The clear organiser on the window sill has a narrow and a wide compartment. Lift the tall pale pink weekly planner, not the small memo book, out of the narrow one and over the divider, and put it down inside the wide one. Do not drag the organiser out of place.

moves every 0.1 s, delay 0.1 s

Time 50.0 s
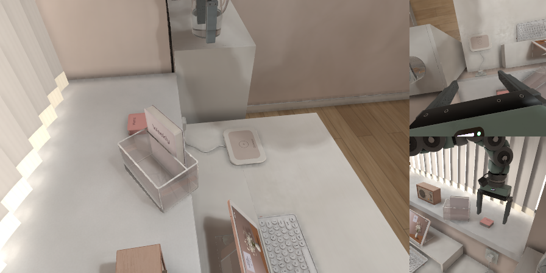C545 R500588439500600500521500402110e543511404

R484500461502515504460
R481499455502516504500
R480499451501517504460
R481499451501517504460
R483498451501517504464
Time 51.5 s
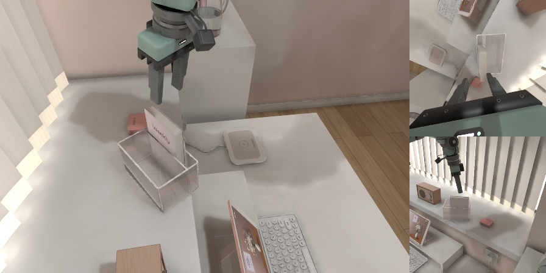C545 R480588365483597516436502423050e547516345

R497503485500508502500
R498501494
R500500499500501501500
hold
R500500500
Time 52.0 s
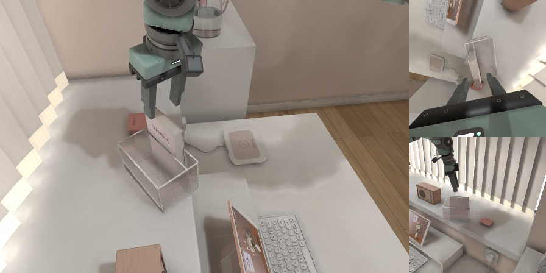C545 R479590358483597519426500433050e547518340

R499501500
R499508504
R499516509
R497524511500501500500
R496529510
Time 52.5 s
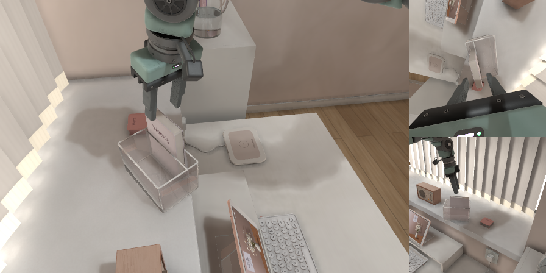C545 R479593360483597519426500433050e546520341

R496534509
R495535508500500500460
R495526506500500500460
R498517504500500500460
hold
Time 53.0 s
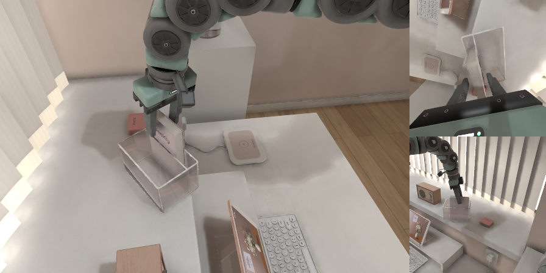C545 R476609364484597520425501434050e542527345

R500503500500499501460
R499500500500500500461
R500500500500500500500
hold
hold
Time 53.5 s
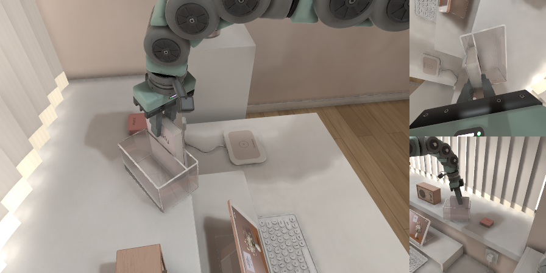C545 R476611364483597520425500434022e542528345

hold
hold
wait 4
R500492500
R500483500
R499472500
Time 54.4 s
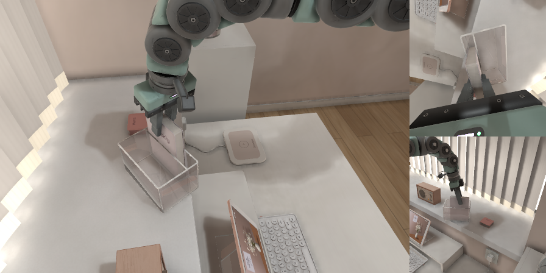C545 R476610365483597520425500433022e542528345

R500462500
R500455501
R499454500500501500500
R499463500
R498472501
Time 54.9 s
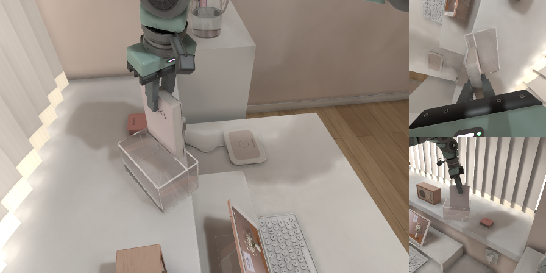C545 R476591365483597519425500434022e543519344

R500485501
R500495500
hold
hold
R497498494
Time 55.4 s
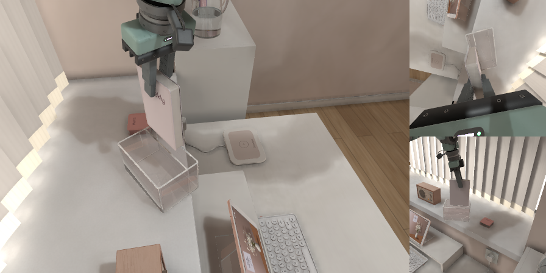C545 R476584365483597519425500434022e543515344

R494497487
R492498480500499500500
R492502479
R493509482
R494517488
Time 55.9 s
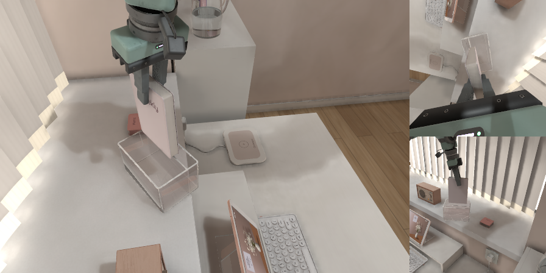C545 R473584357483597520425501434022e540514341

R497528495
R500537498
R501541501
R501538500e499517501
R500530500
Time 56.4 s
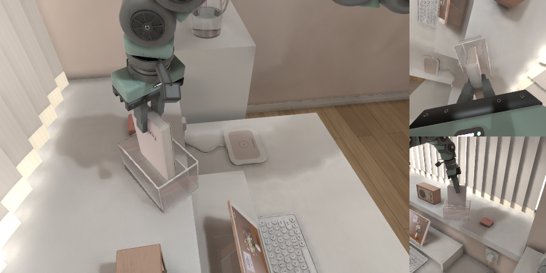C545 R472600354483597520425501433022e539522340

R500522499
R500514500
R499507500
R499503501
hold
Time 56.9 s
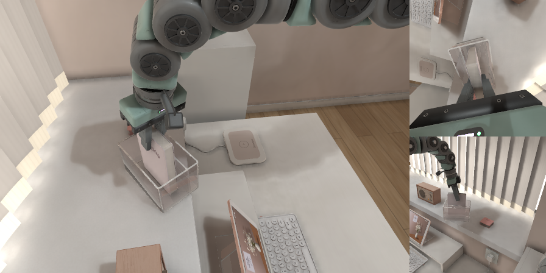C545 R472611354483597519425500433022e538527341

hold
hold
hold
R500500500
hold
hold
R500501500500500500529
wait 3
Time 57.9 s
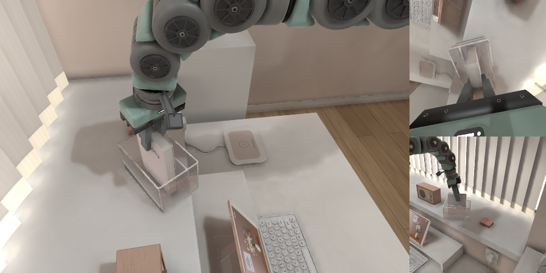C545 R472611354483597519425500434024e538527341

hold
hold
hold
hold
R501495500
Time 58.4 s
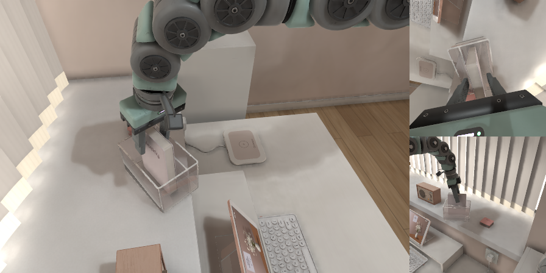C545 R472612354483597519425500433051e538527341

R501486500
R500473500500499500500
R499460499
R500452500500500500520
R501450500
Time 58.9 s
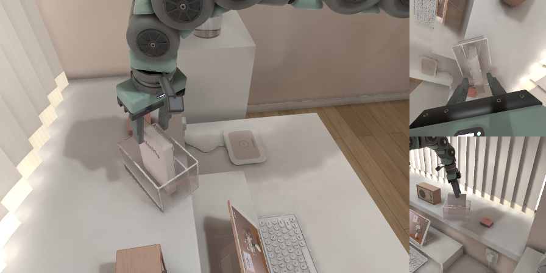C545 R472601354482597519426500433051e540521340

R500454500
R500464500
R501478501
R500490501
R500497500
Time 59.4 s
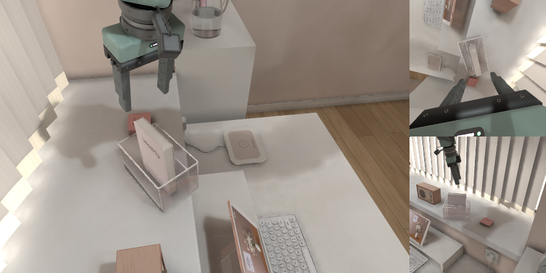C545 R472580354482597519426500433071e540510339

hold
hold
hold
hold
hold
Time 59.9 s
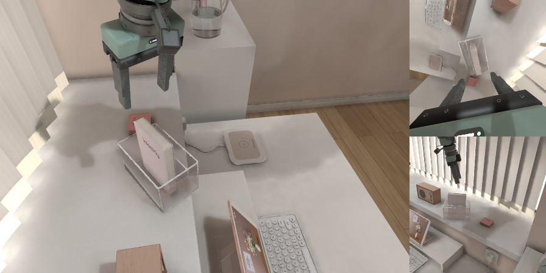C545 R472579354483597519426500433071e540510339

hold
hold
hold
hold
hold
